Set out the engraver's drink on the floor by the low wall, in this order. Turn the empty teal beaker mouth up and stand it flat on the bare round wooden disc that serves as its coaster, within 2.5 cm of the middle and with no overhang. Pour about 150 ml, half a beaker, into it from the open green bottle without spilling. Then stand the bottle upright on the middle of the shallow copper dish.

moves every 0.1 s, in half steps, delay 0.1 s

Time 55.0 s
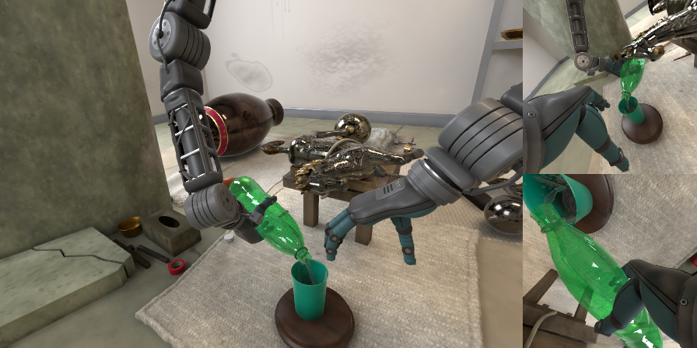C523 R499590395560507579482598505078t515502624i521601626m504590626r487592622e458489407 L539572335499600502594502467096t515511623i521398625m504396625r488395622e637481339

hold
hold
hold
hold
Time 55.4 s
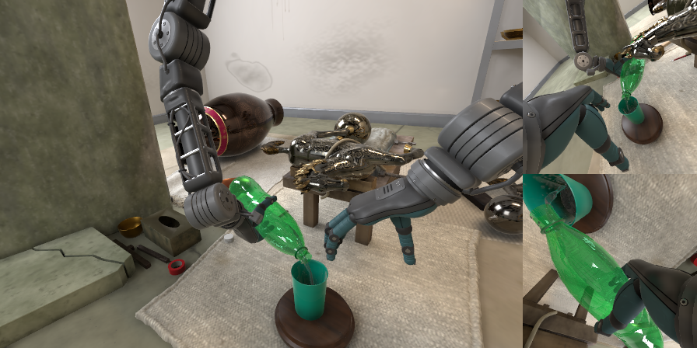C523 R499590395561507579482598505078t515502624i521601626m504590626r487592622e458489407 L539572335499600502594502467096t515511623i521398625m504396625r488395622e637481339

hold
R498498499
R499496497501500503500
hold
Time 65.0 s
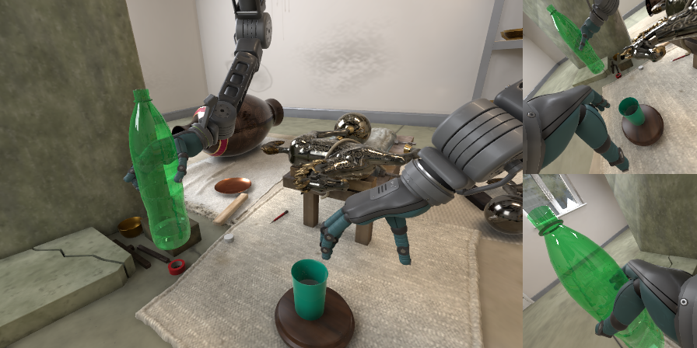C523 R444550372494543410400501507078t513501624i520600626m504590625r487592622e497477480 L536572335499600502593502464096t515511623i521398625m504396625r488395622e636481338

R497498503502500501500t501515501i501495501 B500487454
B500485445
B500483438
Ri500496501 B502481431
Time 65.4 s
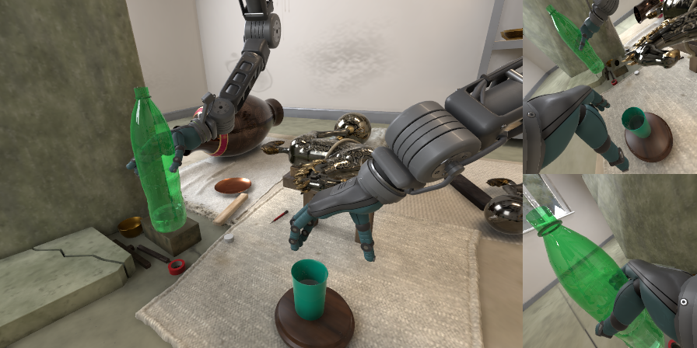C523 R437550390481544412402500521079t513501624i521600626m504589625r487592622e504477488 L523572341499600502587502451096t515511623i521398625m504396625r488395622e623481330

B503479426
B504477421
B505476417
B507476414
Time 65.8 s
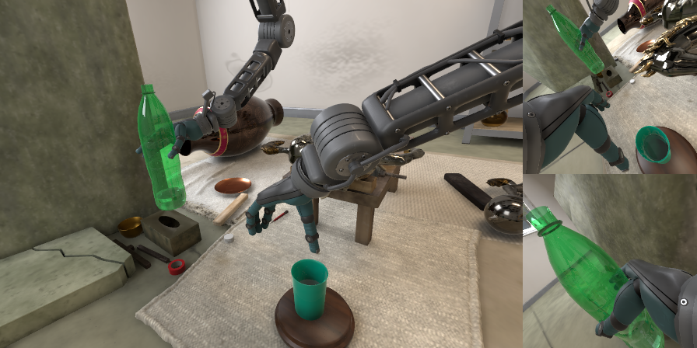C523 R429550417463544418409500541079t512501624i521600626m504589625r487592622e515477499 L503572351500600502575502434096t515511623i521398625m504396625r488395622e600481320

B509476412
B511476412
B512477413
B512478416
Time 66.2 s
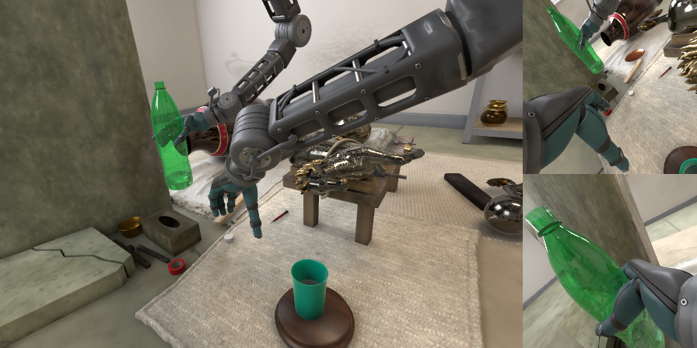C523 R426550449444544429422500562079t512501624i521600626m504589625r487592622e530477507 L482572367500600502557502418096t515511623i521398625m504396625r488395622e568481313

B513480419
B514482423
B513485427
B512487434
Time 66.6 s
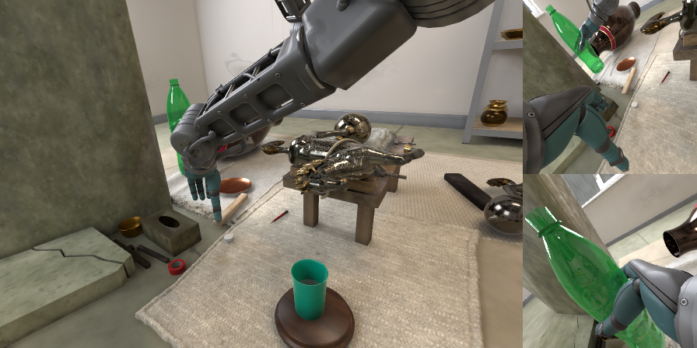C523 R429550477430544444438500578079t512501624i521600626m504589625r487592622e543477510 L464573384501600502537502407096t515511623i521398625m504396625r488395622e536481312

B512489441
B511491449
B509493457
R500500500t503516501i499496501m501496500 B507495467
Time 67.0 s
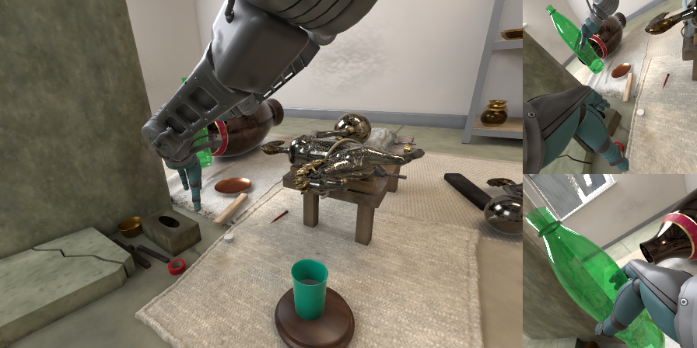C523 R434550494422544456451500587079t512501624i521600626m504589625r487592622e553477509 L454572397501600502521502402096t515511623i521398625m504396625r488395622e512481314

B505496476
B503498486
hold
hold
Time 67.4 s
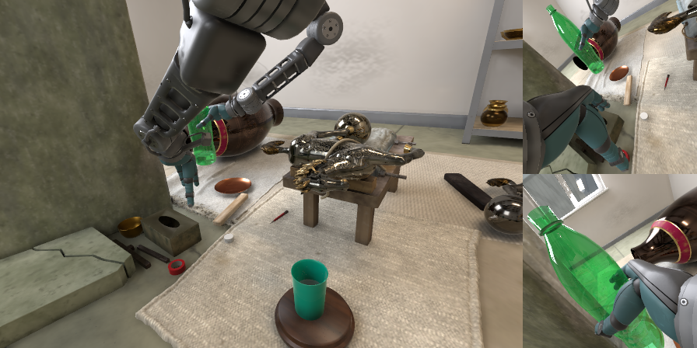C523 R436550500419544461457500590079t514501624i521600626m504590626r487592622e557477507 L451572402501600502515502401096t515511623i521398625m504396625r488395622e501481317

hold
hold
hold
hold
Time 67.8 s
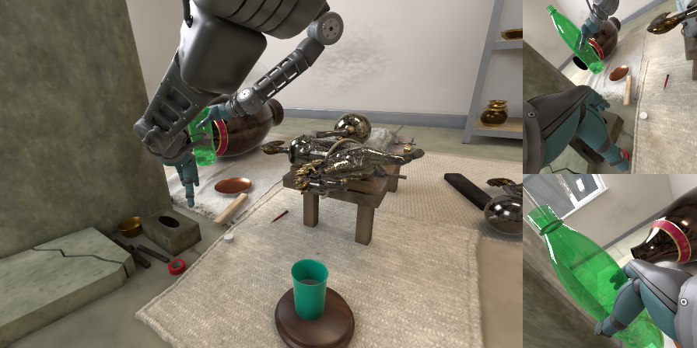C523 R436550499419544461457500590079t514501624i520600626m504590626r487592622e557477507 L451572401501600502515502401096t515511623i521398625m504396625r488395622e501481317

Rt501515501i501495501r500499500
hold
hold
hold
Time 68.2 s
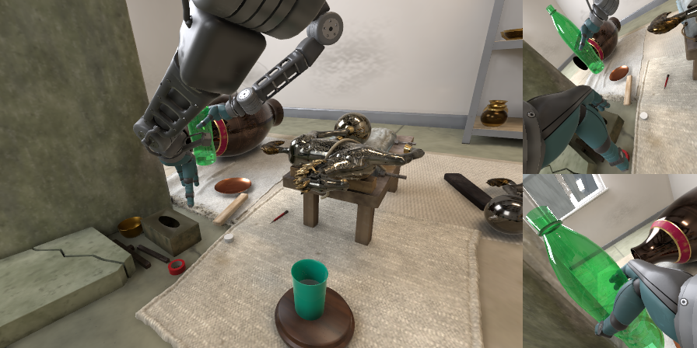C523 R436550500419544461457500590079t513501624i521600626m504589626r487592622e557477507 L451572401501600502515502401096t515511623i521398625m504396625r488395622e501481317

R507516511500504500500
R515534523500508500500
R524550534499512502500
R528556545497514501500
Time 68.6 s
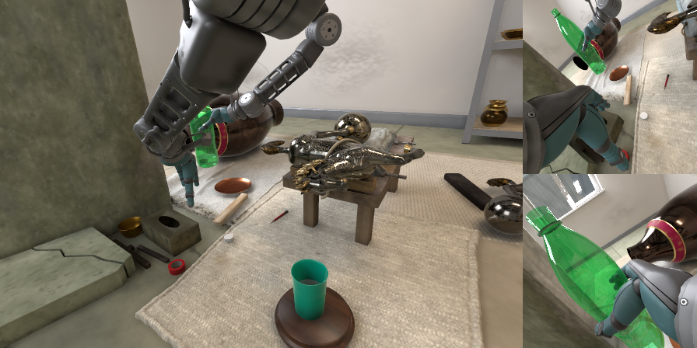C523 R438554503418543464460500592079t513501624i522600626m505589626r487592622e556478508 L451572401501600502515502401096t515511623i521398625m504396625r488395622e501481317

R538554559497518501500
R547548573498522499500
R554548578500522500500
R553552575500520500500
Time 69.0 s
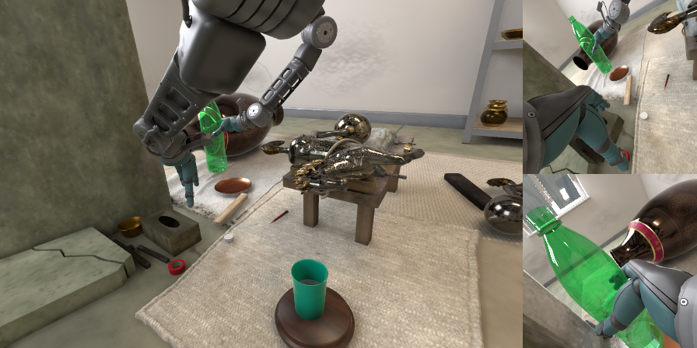C523 R446565516413542474472501596079t513501624i522600626m505589626r487592622e553479511 L451572401501600502515502401096t515511623i521398625m504396625r488395622e501481317

R548560567500518500500
R540568558498514499500
R528570540498510499500
R517566523498508499500
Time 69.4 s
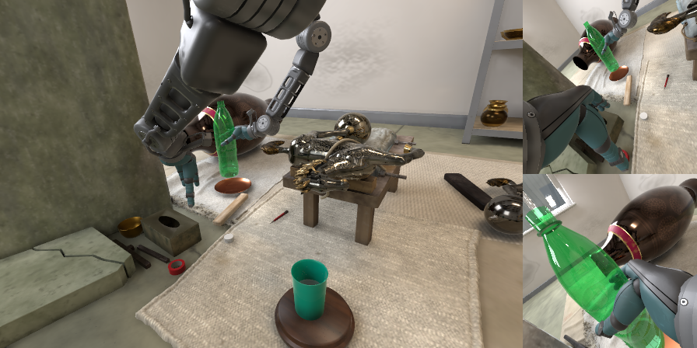C523 R455577529410541484483502599079t513501624i522600626m505589626r487592622e548482512 L451572401501600502515502401096t515511623i521398625m504396625r488395622e501481317

R508554512
R503542503
R502522501
hold
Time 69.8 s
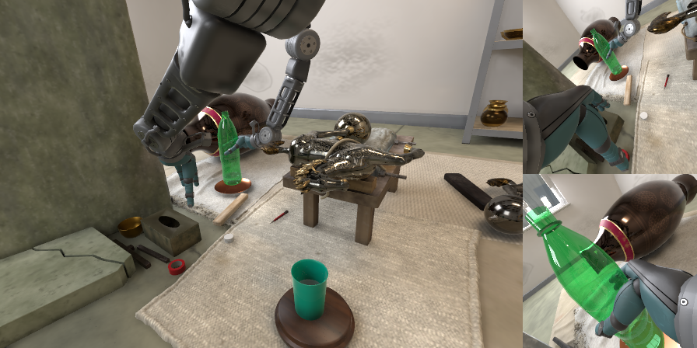C523 R457587532410541486486502599079t513501624i522600626m505589626r487592622e538487511 L451572401501600502515502401096t515511623i521398625m504396625r488395622e501481317

R501500503
hold
hold
R500502500
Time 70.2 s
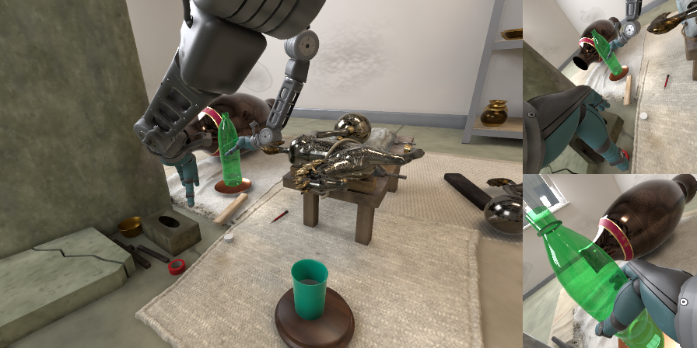C523 R457588532410541486486502599079t513501624i522600626m505589626r487592622e537488510 L451572401501600502515502401096t515511623i521398625m504396625r488395622e501481317

R500506500
R500508500498500499500
R499510502t503516501i499497501m499497500r501499500
R499510502
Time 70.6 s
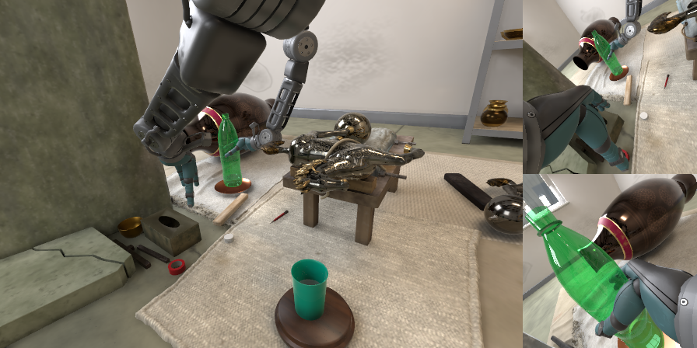C523 R457589532410542486486503599079t513501624i522600626m505589626r487592622e536488510 L451572401501600502515502401096t515511623i521398625m504396625r488395622e501481317

R499510502
R500510500499500497500
R500510500
R500510500
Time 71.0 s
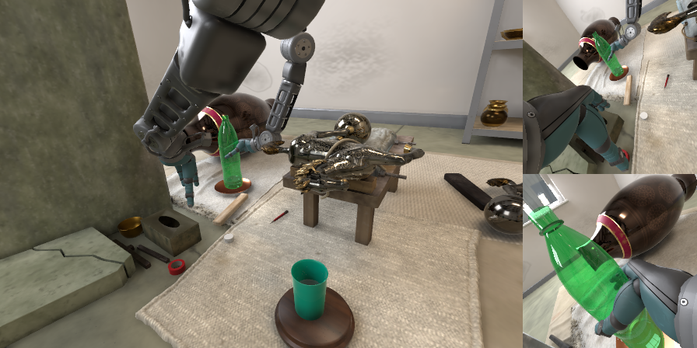C523 R457591532410542486486504599079t514501624i521601626m503590626r488592622e534490510 L451572401501600502515502401096t515511623i521398625m504396625r488395622e501481317

R500510500t500515500i500494501m501495499r500499500
R500510500
R500510500
R500498500
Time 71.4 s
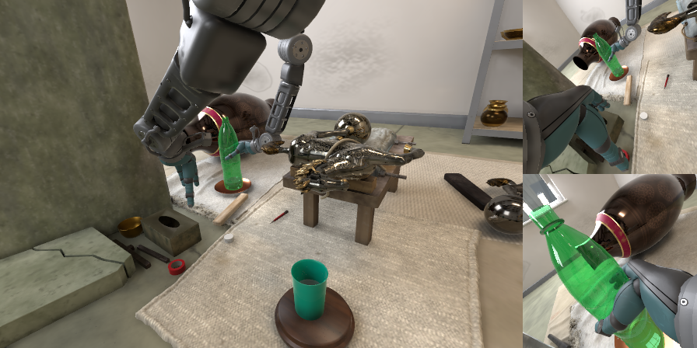C523 R457593532410542486486503599076t515503624i521598626m504591625r488593622e531491509 L451572401501600502515502401096t515511623i521398625m504396625r488395622e501481317

Rt497513501i500498501m500493500
hold
hold
hold
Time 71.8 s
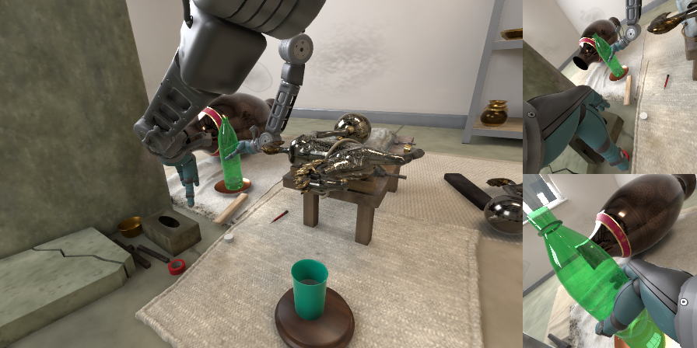C523 R457593532411542486486504599079t513502624i521601626m504591625r488593622e532490509 L451572401501600502515502401096t515511623i521398625m504396625r488395622e501481317

hold
Rt500511501i500497501m500496500r500499500
Rt500503500i500499500m500499500
Rt500499500i500501500m500501500r500501500
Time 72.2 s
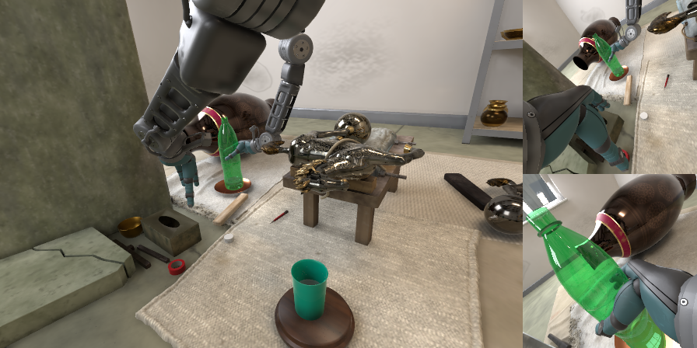C523 R457593532411542486486504599080t513501624i521602626m504591626r488593622e532490509 L451572401501600502515502401096t515511623i521398625m504396625r488395622e501481317

Rt500497500i500502499m500504500r500504500
Rt501496501i500505498m500507500r500508500
Rt502485497i500519489m500520497r500516497
Rt503478491i500526482m500523493r500521492
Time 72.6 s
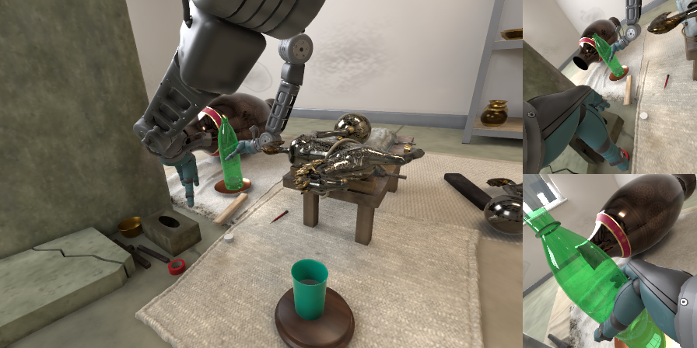C523 R457593532411542486486504599093t512492624i521604625m504597626r488600622e532490509 L451572401501600502515502401096t515511623i521398625m504396625r488395622e501481317

Rt501479489m500518493r500516493
Rt500487491i500506495m500509495r500509495
Rt499494494i500495505
Rt501499497i500492507r500502499
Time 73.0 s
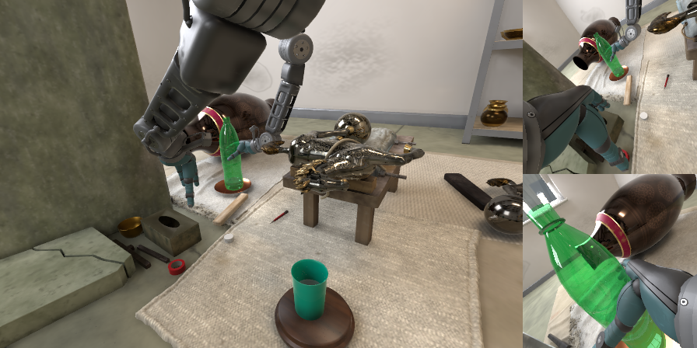C523 R457593532411542486486504599096t514469612i521626610m504619618r488619614e532490509 L451572401501600502515502401096t515511623i521398625m504396625r488395622e501481317

Rt501501499r500501500
Ri500497502
Rt501500500
Rt500499499
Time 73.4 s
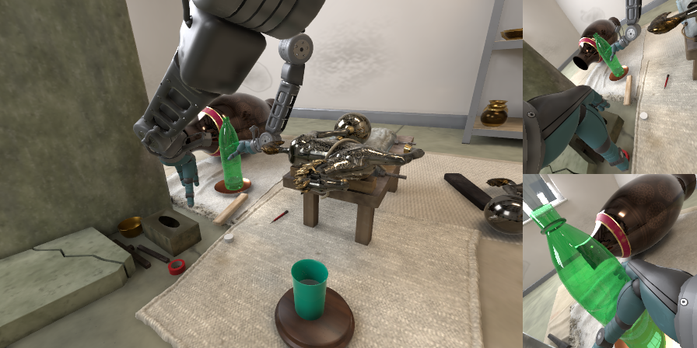C523 R457593532411542486486504599096t515469610i521619616m504619618r488620614e532490509 L451572401501600502515502401096t515511623i521398625m504396625r488395622e501481317

Rt500498499
Rt499497498
Rt499497498
Rt499497498
